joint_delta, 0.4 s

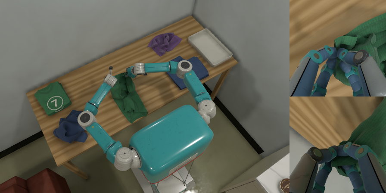R joints 83 32 -69 80 60 -70 -33, 624 -62 927, 53 14 -84, -20 98 3, 2, tips 0 -5 123, 7 0 121, 0 11 118, -10 0 123. L joints 83 34 -67 79 -119 70 -14, 636 86 932, 52 -14 -84, 14 -96 24, 0, tips 0 7 123, 8 0 124, 0 -7 123, -11 0 120. Torso joints 389. Base. Camera -250 329 2351, 40 -24 -88, -52 -86 0

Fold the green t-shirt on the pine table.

R499489500467502513480498t500533469i464500461m500469472r541500455 L501486498463502486479499t500466468i458500452m500542452r536500465 B500500500
